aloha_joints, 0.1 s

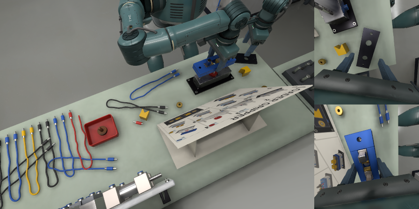R joints 103 19 -84 102 -76 97 -6, 393 -17 136, 0 0 -100, -100 -1 0, 56. L joints 96 57 -85 128 99 -95 -48, 347 200 82, 0 0 -100, -87 49 0, 71. Torso joints 242. Base. Camera 693 -379 667, -39 13 -91, 40 92 -4
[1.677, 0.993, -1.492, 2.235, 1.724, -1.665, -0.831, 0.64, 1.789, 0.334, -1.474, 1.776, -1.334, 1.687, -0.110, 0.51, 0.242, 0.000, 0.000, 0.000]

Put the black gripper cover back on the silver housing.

[1.678, 0.990, -1.493, 2.237, 1.723, -1.666, -0.825, 0.64, 1.795, 0.279, -1.472, 1.730, -1.336, 1.682, -0.101, 0.42, 0.243, 0.000, 0.000, 0.000]
